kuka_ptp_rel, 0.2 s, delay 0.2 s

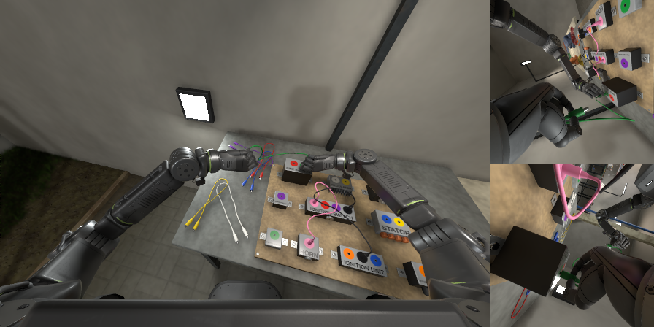R joints 34 48 -39 69 132 -65 -163, 574 -243 106, 74 52 -42, -55 83 6, 0, tips 14 30 90, 16 49 91, 5 37 53, -9 36 47, -18 35 43. L joints 31 35 -42 121 71 -40 -90, 480 -14 235, 79 -49 -37, 49 87 -10, 1, tips 15 -29 89, 16 -47 91, 5 -38 53, -8 -36 47, -18 -35 43. Torso joints 819. Base. Head 0 50. Camera 130 0 620, 64 0 -77, 0 -100 0

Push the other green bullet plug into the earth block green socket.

R: PTP_REL {A1 -0.02, A2 -0.36, A3 0.03, A4 -0.69, A5 -0.08, A6 -0.25, A7 -0.44}
R: GRIP(0.0)
R: SET_index({index_x 0.4, index_y -1.0, index_z -0.5})
L: PTP_REL {A1 0.03, A2 -0.04, A3 -0.02, A4 -0.06, A5 0.02, A6 -0.01, A7 -0.02}
L: GRIP(0.4)
